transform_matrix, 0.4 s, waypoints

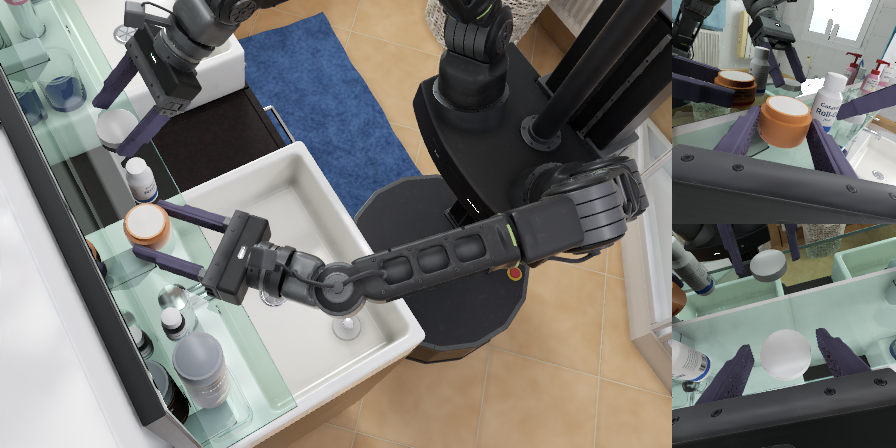R 761 -220 1239, 71 -1 -71, -2 -100 0, 78. L 780 -41 1243, 63 -76 -13, -77 -64 0, 58. Camera 824 317 2039, -30 -29 -91, -85 51 12
right matrix: 0.706 -0.015 0.708 0.761 -0.014 -1.000 -0.008 -0.220 0.708 -0.004 -0.706 1.239; gripper: 0.078
left matrix: 0.084 -0.770 0.632 0.780 -0.103 -0.638 -0.763 -0.041 0.991 -0.001 -0.133 1.243; gripper: 0.058

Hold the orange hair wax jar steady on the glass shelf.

left matrix: 0.099 -0.641 0.761 0.770 -0.090 -0.767 -0.635 -0.028 0.991 -0.006 -0.134 1.245; gripper: 0.052
